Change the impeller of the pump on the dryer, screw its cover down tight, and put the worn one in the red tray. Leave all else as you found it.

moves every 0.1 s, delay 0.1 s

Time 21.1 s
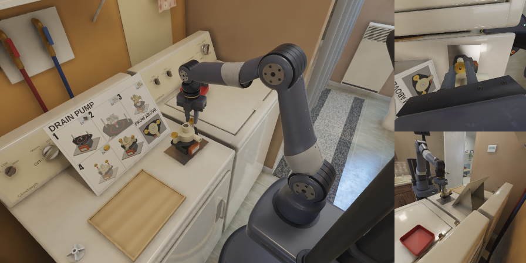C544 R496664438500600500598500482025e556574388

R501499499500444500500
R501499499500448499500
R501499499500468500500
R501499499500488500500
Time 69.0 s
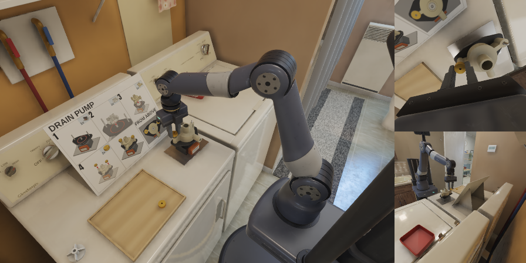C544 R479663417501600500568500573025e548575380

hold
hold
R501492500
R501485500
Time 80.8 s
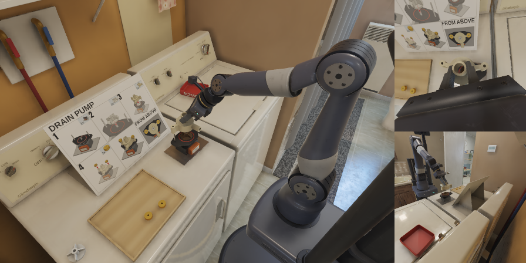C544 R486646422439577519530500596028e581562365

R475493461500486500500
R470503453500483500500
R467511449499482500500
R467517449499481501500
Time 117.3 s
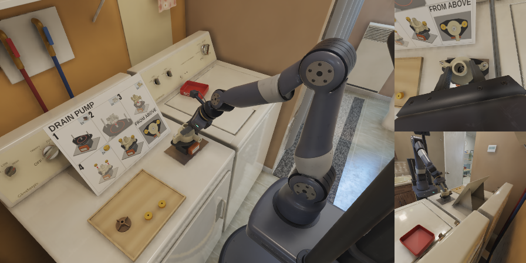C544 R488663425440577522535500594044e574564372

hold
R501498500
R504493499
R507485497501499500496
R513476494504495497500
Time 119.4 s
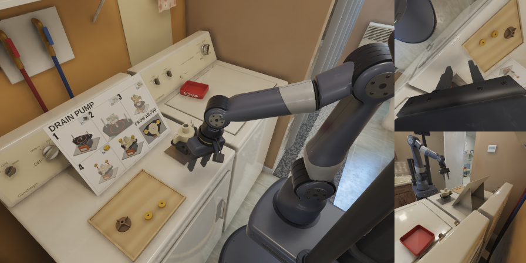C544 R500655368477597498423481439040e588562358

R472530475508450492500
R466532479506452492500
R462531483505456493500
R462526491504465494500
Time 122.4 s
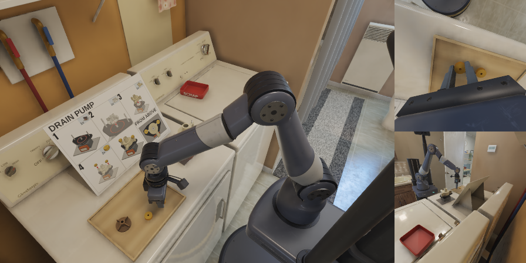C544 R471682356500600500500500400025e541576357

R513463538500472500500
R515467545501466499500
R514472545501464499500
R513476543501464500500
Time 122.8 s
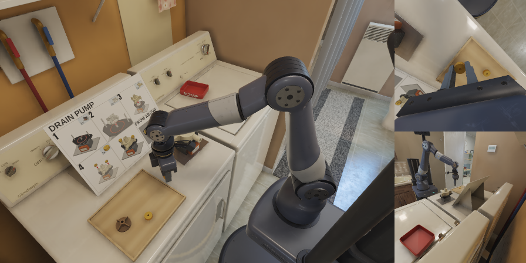C544 R477666375500600500549500413025e552570364

R514479542501463500500
R514480542501462500500
R513482541501463500500
R513484541501463500500
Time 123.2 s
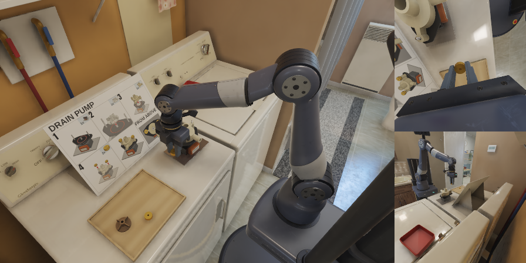C544 R482657393499600500588500452025e558568369

R514485542501463499500
R514487543501463499500
R515489545501463500500
R516490547501464500500
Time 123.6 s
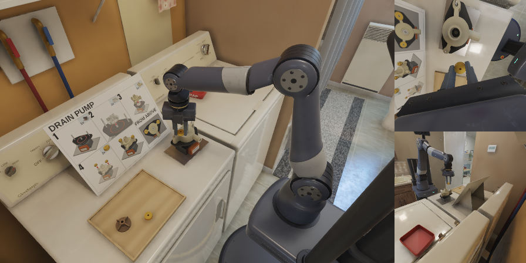C544 R488652412500600500600500506025e559568375

R517493551501465500500
R516500552500469500500
R514509544500475500500
R511517532501482500500
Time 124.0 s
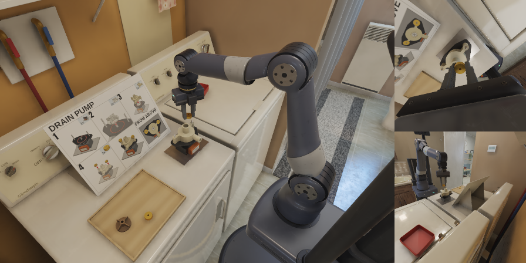C544 R493651431500600499589501546025e559570381

R506520517501488500500
R503518506501493500500
R501511501
hold
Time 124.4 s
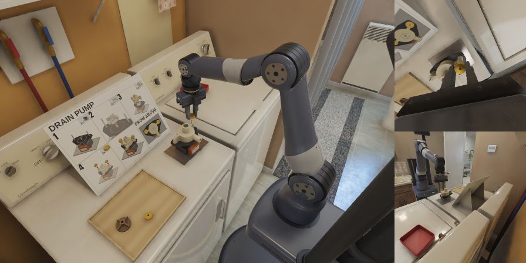C544 R496659438500600500580500560025e557573387

R501500499500500500500
R501499499
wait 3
R500499499
hold
R501499499
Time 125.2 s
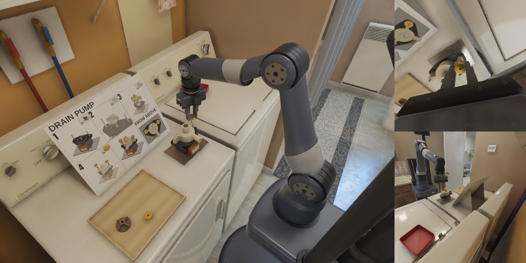C544 R495659438500600500580500560025e557573387

hold
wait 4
R501501500
R501503500
R502504500
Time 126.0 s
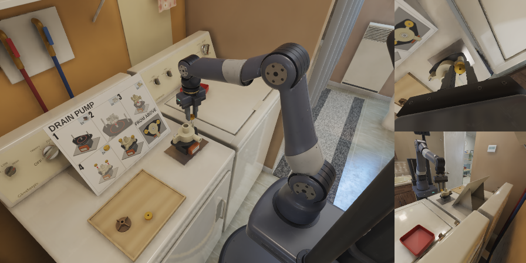C544 R495659438500600500580500560025e557573387

R502504499
R501504499
R500504500
R501504500
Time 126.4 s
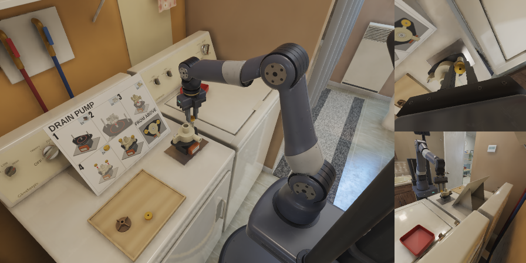C544 R496662438500600500580500560025e556573387

R501504500
R501504500
R501504500
R501503500
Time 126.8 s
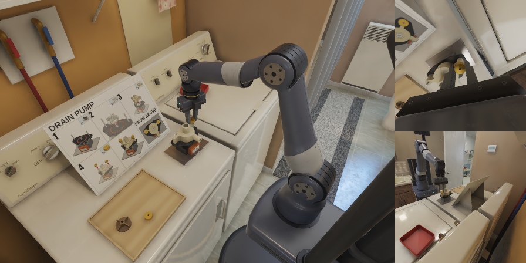C544 R496663438500600500580500560025e556574387

hold
hold
R500501500500523500500
R500501500500546500500
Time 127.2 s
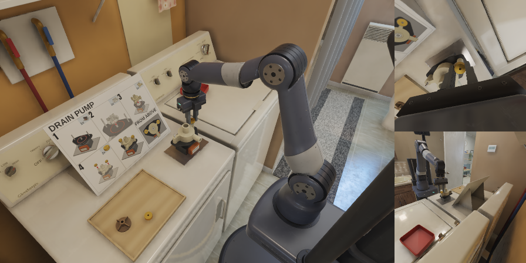C544 R496664438500600500587500549025e556574388

R500501500500555501500
R500501500500556501500
R501501500500556500500
R501501500499556501500
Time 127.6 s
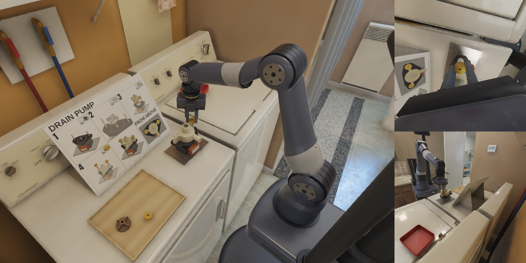C544 R496664438500600500595500470025e556574388

R501501500499557501500
R501501500500557500500
R501501500500556500500
R501501500500556501500
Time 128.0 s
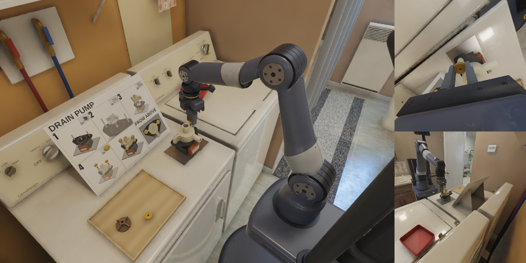C544 R496664438500600500550500414025e556574388

R501501500500556501500
R501501500499557501500
R501501500499556500500
R501501500500555500500
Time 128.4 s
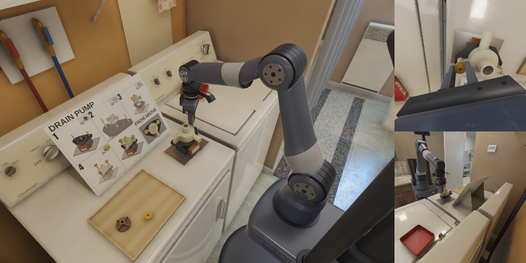C544 R496664438500600500470500405025e556574388

R501500500500555500500
R501500499499557501500
R501500499500557501500
R501500499500555501500
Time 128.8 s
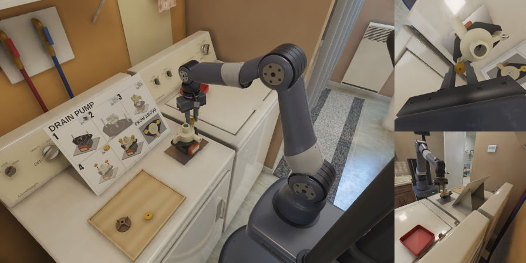C544 R496664438500600500405500467025e556574388

R501500499499556501500
R501500499499556501500
R501500499499556501500
R500500499500555501500
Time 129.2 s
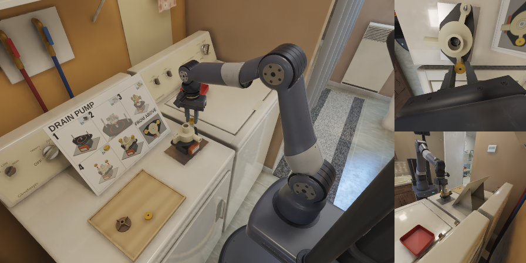C544 R496664438500600500412500548025e556574388

R500500500500555501500
R500500500500555501500
R500500500500555501500
R500500500500556501500
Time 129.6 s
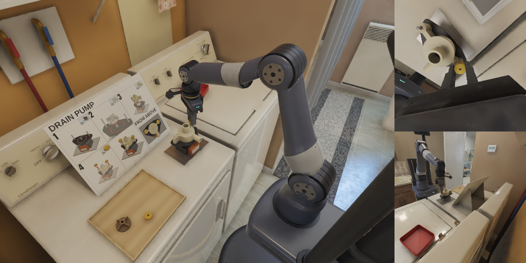C544 R496664438500600500476500597025e556574388

R500500500500556501500
R500500500500552501500
R500500500500533501500
R500500500500512501500
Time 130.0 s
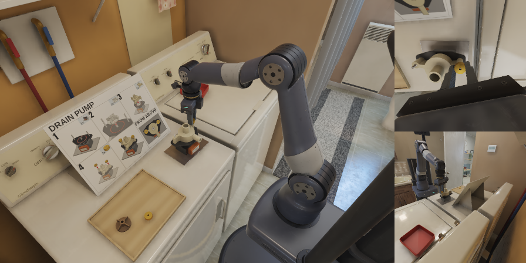C544 R496664438500600500544500590025e556574388

hold
hold
R500500500500498500515
R500500500500494500509
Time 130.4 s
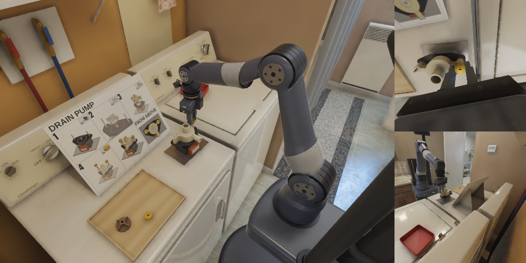C544 R496664438500600500545500589029e556574388

R501500500500476500500
R501499500500456500500
R501499500500446500500
R501499499500445500500
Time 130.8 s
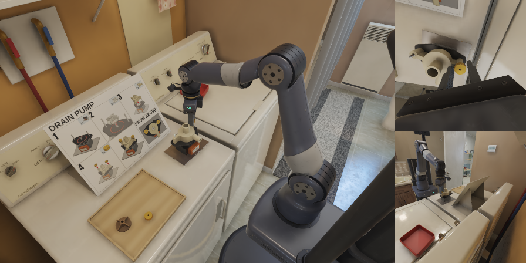C544 R495664438500600500492500600034e555574388

R501499499500444500500
R501499500500445500500
R501500500500445500500
R501500500500445500500
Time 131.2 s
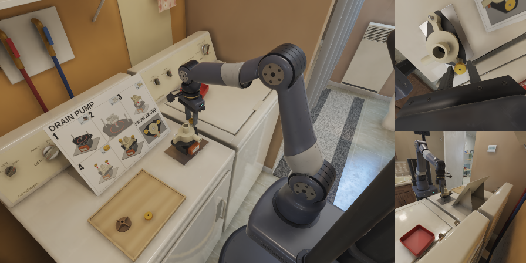C544 R495664438500600500421500561034e555574388

R501499500501445500500
R501499500501444500500
R501499499500445500500
R501499499500445499500
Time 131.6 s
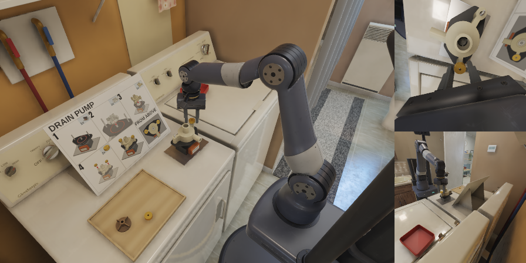C544 R495664438500600500401500483034e556574388

R501499500500444500500
R501500500500445500500
R501500500500444500500
R501500500501444500500
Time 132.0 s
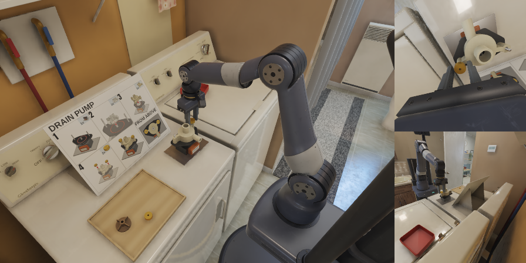C544 R495664438500600500447500415034e556574388

R501499500501445500500
R501499500501445499500
R501499500500445499500
R501499499500445500500
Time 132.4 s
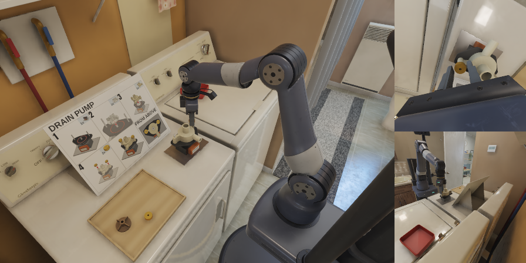C544 R495664438500600500527500404034e555574388

R501499500500446500500
R501499500500445500500
R501500500500445500500
R501499500501444500500
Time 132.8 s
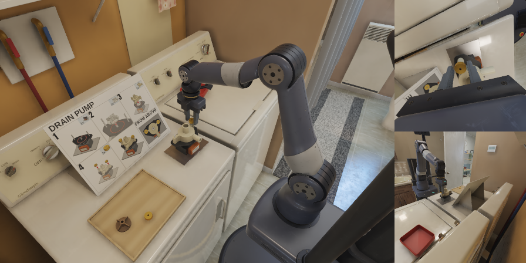C544 R495664438500600499584500445034e556574388

R501499500501445500500
R501499499500445500500
R501500499500445500500
R501500500501448500487
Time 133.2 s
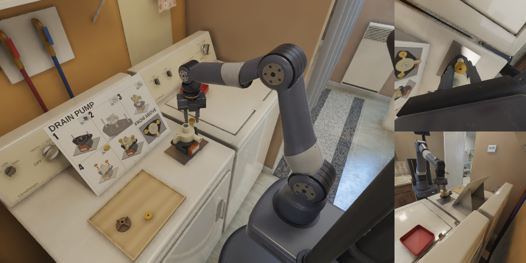C544 R495664438500600500597500524034e556574388

R501499500501466500500
R501499500500491500500
R501499500500521500500
R501499500500544500500
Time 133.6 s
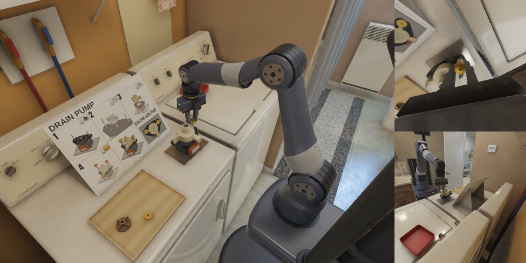C544 R496664438500600500588500548025e556574388

R501499500500554501500
R501499499500556501500
R501499499499555501500
R501499499499556501500
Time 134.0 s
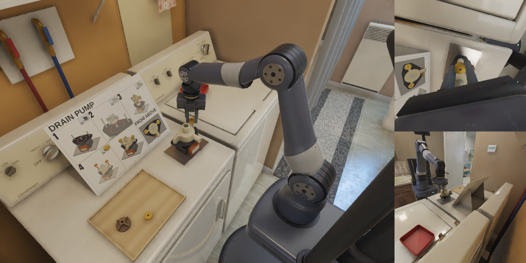C544 R496664438500600500598500479025e556574387

R501499499500555500500
R501499500500556500500
R501499500500555501500
R501499500500555501500
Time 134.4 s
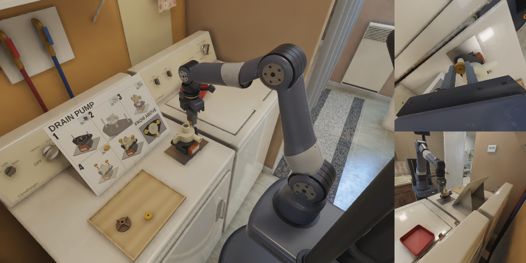C544 R496664438500600500550500414025e556574388

R501499500500555501500
R500499500500555501500
R500499500500556501500
R500499500500556501500
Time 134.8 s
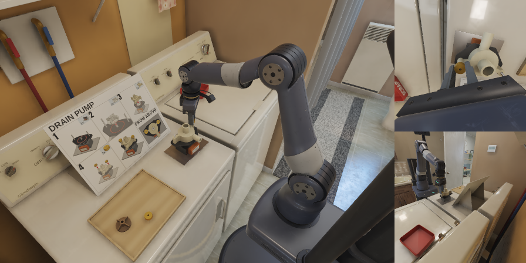C544 R496664438500600500471500404025e556574388

R501499500500556501500
R501499500500555501500
R501499500500556501500
R501499500499556501500
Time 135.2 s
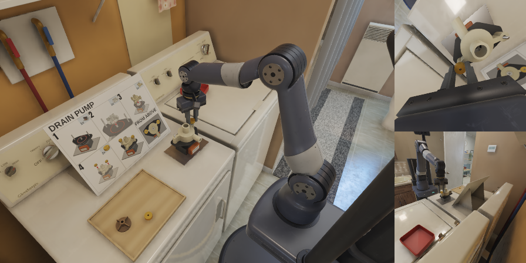C544 R496664438500600500409501457025e556574388

R501499500499555501500
R501499500500556501500
R501499500500556501500
R501499500500556501500
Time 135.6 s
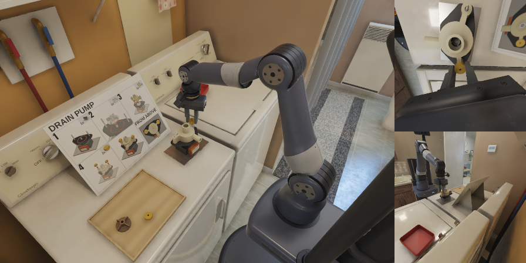C544 R496664438500600500412500548025e556574388

R501499500500555501500
R501499500500555501500
R501499500500556501500
R501499500500556500500
